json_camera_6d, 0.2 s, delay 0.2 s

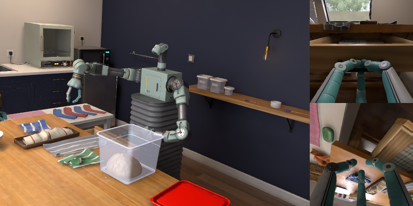R -564 -19 2098, -27 96 2, 68 20 -71, 26, tips 0 -21 147, 18 10 147, -18 11 147. L -228 248 2052, -70 16 -69, -58 -68 44, 0, tips 0 6 142, 2 -4 142, -5 -4 143. Base. Camera 1579, 9 -96 -25
{"right": {"position": [-0.564, -0.019, 2.098], "rotation": [0.683, 0.178, 0.708, 0.679, 0.203, -0.706], "gripper": 0.026, "thumb": [0.000, -0.021, 0.147], "index": [0.018, 0.010, 0.147], "middle": [-0.018, 0.011, 0.147]}, "left": {"position": [-0.228, 0.248, 2.052], "rotation": [0.406, -0.712, -0.572, -0.582, -0.685, 0.438], "gripper": 0.000, "thumb": [0.000, 0.006, 0.142], "index": [0.002, -0.004, 0.142], "middle": [-0.005, -0.004, 0.143]}, "base": [0.000, 0.000, 0.000]}

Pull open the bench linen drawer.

{"right": {"position": [-0.563, -0.019, 2.098], "rotation": [0.683, 0.178, 0.709, 0.679, 0.203, -0.705], "gripper": 0.026, "thumb": [0.000, -0.021, 0.147], "index": [0.017, 0.010, 0.147], "middle": [-0.018, 0.010, 0.147]}, "left": {"position": [-0.215, 0.245, 2.064], "rotation": [0.405, -0.712, -0.574, -0.583, -0.685, 0.438], "gripper": 0.033, "thumb": [0.000, -0.017, 0.125], "index": [-0.025, 0.015, 0.113], "middle": [0.024, 0.014, 0.112]}, "base": [0.000, 0.000, 0.000]}
